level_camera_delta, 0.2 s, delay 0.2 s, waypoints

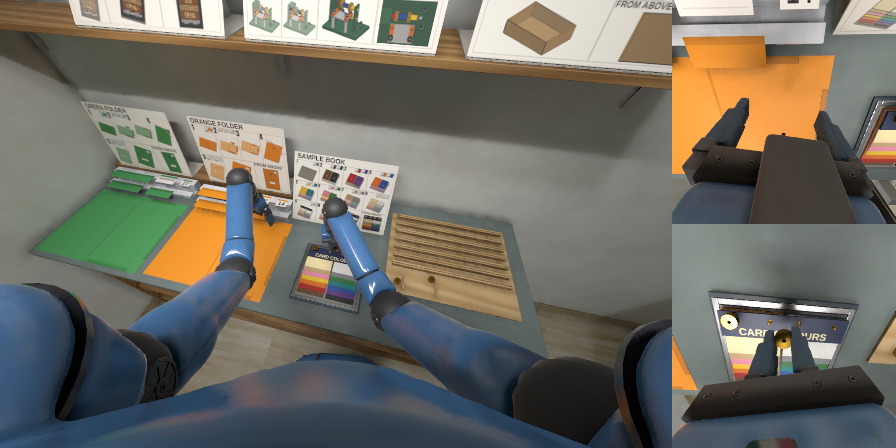R -2 746 428, 0 100 -1, 100 0 4, 22. L -305 721 549, 1 100 8, 91 2 -41, 94. Base. Camera 833, 0 81 58, 100 0 0

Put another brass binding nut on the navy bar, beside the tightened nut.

R476508508500475501490 L500499500500499500500 B500500500
